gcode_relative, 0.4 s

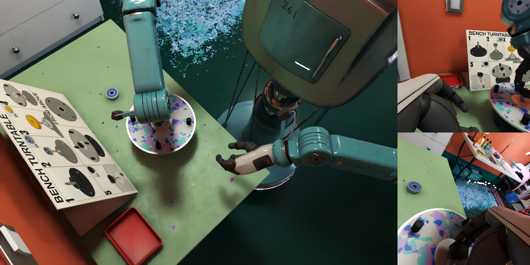R 450 -144 125, 8 7 -99, -76 -65 -10, 27, tips 14 24 124, 24 66 125, 6 66 125. L 397 61 148, 2 -71 -71, -100 -3 0, 17, tips 15 -24 124, 15 -69 125, 6 -43 74. Base. Camera 666 201 899, -31 -28 -91, -73 68 4

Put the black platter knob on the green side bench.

T1 G91 G1 X-0.6 Y-0.5 Z6.5 A0.1 B0.0 C0.5 S12.0
T1 M100 (thumb) 1.1 -5.9 1.2
T1 M100 (index) 0.7 3.6 0.8
T1 M100 (middle) 0.2 1.5 0.7
T2 G91 G1 X0.0 Y0.0 Z0.0 A0.0 B0.0 C0.0 S17.2
